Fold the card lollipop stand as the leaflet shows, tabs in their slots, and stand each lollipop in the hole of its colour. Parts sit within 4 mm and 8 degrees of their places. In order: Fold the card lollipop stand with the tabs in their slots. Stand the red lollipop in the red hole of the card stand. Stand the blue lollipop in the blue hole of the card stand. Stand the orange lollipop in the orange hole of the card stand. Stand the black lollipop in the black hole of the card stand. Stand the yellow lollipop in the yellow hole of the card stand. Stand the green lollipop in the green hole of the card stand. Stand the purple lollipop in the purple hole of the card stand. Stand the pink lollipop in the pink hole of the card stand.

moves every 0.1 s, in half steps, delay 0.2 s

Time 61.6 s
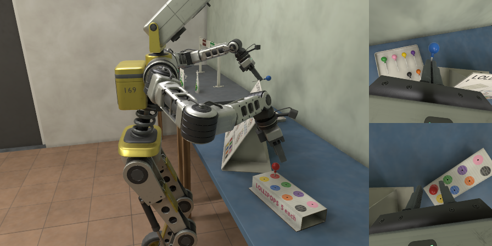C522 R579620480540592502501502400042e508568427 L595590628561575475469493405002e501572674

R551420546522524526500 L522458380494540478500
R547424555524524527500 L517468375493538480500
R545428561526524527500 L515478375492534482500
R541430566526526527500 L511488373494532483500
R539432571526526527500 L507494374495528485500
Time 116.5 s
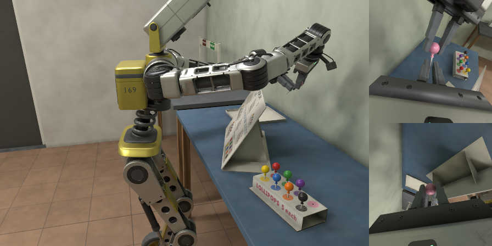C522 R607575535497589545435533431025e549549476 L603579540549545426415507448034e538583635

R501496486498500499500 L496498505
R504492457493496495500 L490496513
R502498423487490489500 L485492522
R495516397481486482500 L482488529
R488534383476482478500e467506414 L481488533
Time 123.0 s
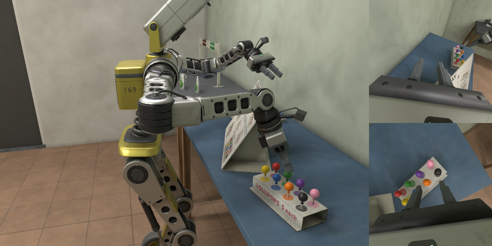C522 R572610444543590494487499401044e481559420 L593572559549545426415507448034e528581652

hold
hold
hold
hold
hold
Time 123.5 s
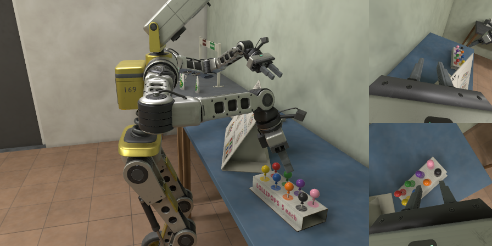C522 R572610444543590494487499401044e481559420 L593572559549545426415507448034e528581652

done
